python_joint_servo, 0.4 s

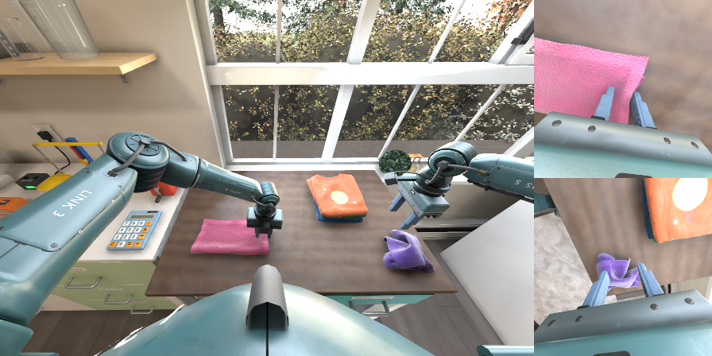R joints 91 75 -104 106 -93 77 -58, 412 -384 945, 0 1 -100, 100 0 0, 50. L joints 86 3 -127 77 -87 56 74, 441 13 797, 0 6 -100, -3 -100 -6, 31. Torso joints 446. Base. Head 0 43. Camera 112 0 1379, 73 0 -68, 0 -100 0
right.servo_j([1.588, 1.301, -1.809, 1.846, -1.619, 1.346, -1.017])
right.gripper.move(0.050)
left.servo_j([1.493, 0.048, -2.216, 1.350, -1.517, 0.975, 1.284])
left.gripper.move(0.031)
torso.move(0.446)
base.move(0.000, 0.000, 0.000)
head.move(0.001, 0.753)

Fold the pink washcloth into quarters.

right.servo_j([1.588, 1.299, -1.809, 1.844, -1.618, 1.346, -1.017])
left.servo_j([1.492, 0.010, -2.241, 1.317, -1.507, 1.017, 1.291])
left.gripper.move(0.020)
